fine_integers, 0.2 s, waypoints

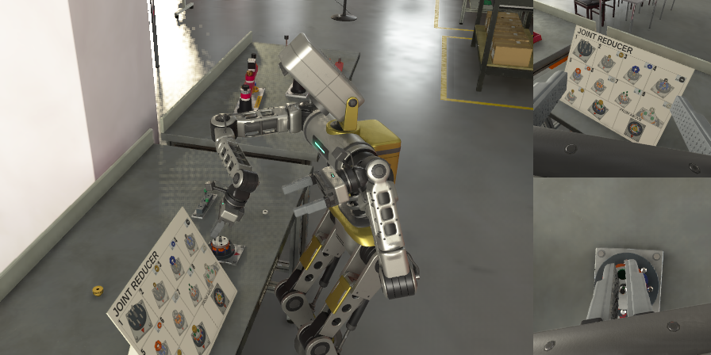R 448 1 897, 43 -14 -89, -32 -95 0, 10. L 341 358 1210, 95 -11 -29, -14 -98 -10, 110. Base. Camera 791 1441 1951, -29 -82 -50, -95 32 2
44830,142,89724,29450,-4879,7137,956,34136,35801,121046,25069,-2775,18697,11000,0,0,0

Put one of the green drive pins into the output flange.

44830,142,89125,29453,-4879,7130,673,34140,35798,121046,25070,-2776,18697,11000,-6,1,-3
